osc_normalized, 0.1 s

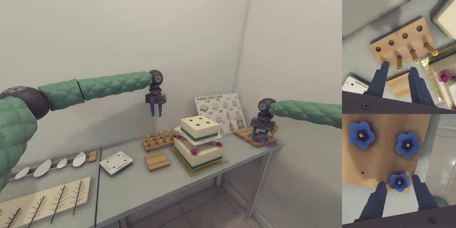R 878 -481 52, 0 0 -100, -66 -76 0, 44. L 855 146 201, 0 0 -100, -19 -98 0, 34. Base. Head 4 20. Camera 156 5 467, 93 7 -35, 8 -100 0

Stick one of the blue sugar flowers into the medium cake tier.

[-0.001, 0.003, -0.019, 0.000, 0.000, 0.000, 0.21, 0.000, 0.000, 0.000, 0.000, 0.000, 0.000, 0.38, 0.000, 0.000, 0.000, 0.000, 0.000]
